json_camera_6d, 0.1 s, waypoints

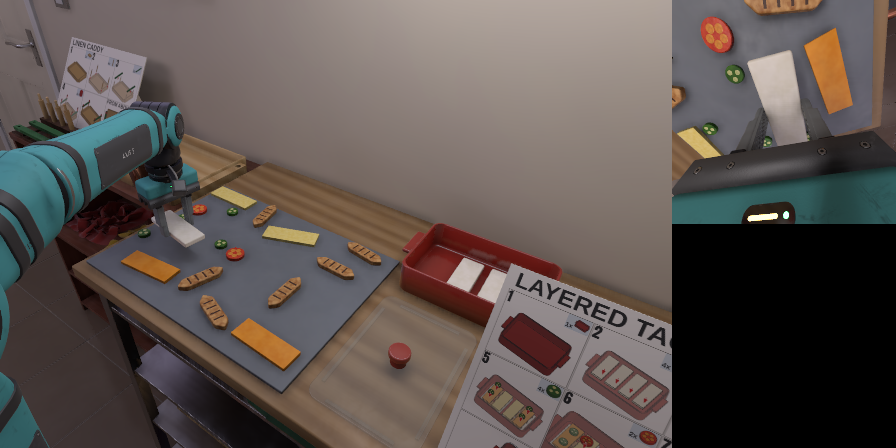R -339 2 937, -3 82 57, -67 40 -62, 47. Camera 620, 3 -82 -57
{"arm": {"position": [-0.339, 0.002, 0.937], "rotation": [0.739, 0.404, -0.539, -0.673, 0.405, -0.619], "gripper": 0.047}}

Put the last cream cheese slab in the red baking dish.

{"arm": {"position": [-0.276, -0.024, 0.911], "rotation": [0.650, 0.450, -0.612, -0.759, 0.351, -0.549], "gripper": 0.043}}
